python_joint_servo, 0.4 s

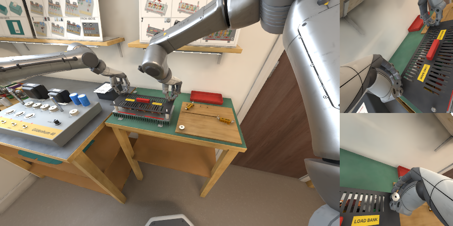R joints 126 34 -117 87 -83 76 -66, 632 -52 96, 0 0 -100, 71 -70 0, 18, tips 16 34 134, 26 69 135, 7 69 135, -11 43 67. L joints 90 66 -79 97 102 -51 1, 717 213 97, 0 1 -100, -66 75 1, 18, tips 16 -35 134, 26 -70 135, 7 -69 135, -11 -43 66. Torso joints 563. Base. Head -5 41. Camera 140 -5 420, 75 -6 -65, -8 -100 0
right.servo_j([2.199, 0.592, -2.034, 1.524, -1.442, 1.326, -1.155])
right.gripper.move(0.018)
right.move_thumb(0.016, 0.034, 0.134)
right.move_index(0.026, 0.069, 0.135)
right.move_middle(0.007, 0.069, 0.135)
right.move_ring(-0.011, 0.043, 0.067)
left.servo_j([1.577, 1.160, -1.381, 1.699, 1.787, -0.897, 0.010])
left.gripper.move(0.018)
left.move_thumb(0.016, -0.035, 0.134)
left.move_index(0.026, -0.070, 0.135)
left.move_middle(0.007, -0.069, 0.135)
left.move_ring(-0.011, -0.043, 0.066)
torso.move(0.563)
base.move(0.000, 0.000, 0.000)
head.move(-0.082, 0.708)

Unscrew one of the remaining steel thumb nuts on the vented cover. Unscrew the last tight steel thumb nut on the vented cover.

right.servo_j([2.109, 0.867, -1.931, 1.725, -1.630, 0.860, -1.921])
right.gripper.move(0.003)
right.move_thumb(0.017, 0.050, 0.129)
right.move_index(0.024, 0.060, 0.133)
right.move_middle(0.007, 0.062, 0.132)
right.move_ring(-0.011, 0.044, 0.062)
left.servo_j([1.653, 1.151, -1.544, 1.908, 1.189, -1.063, 1.191])
left.gripper.move(0.003)
left.move_thumb(0.017, -0.050, 0.129)
left.move_index(0.024, -0.061, 0.133)
left.move_middle(0.007, -0.060, 0.132)
left.move_ring(-0.011, -0.044, 0.062)
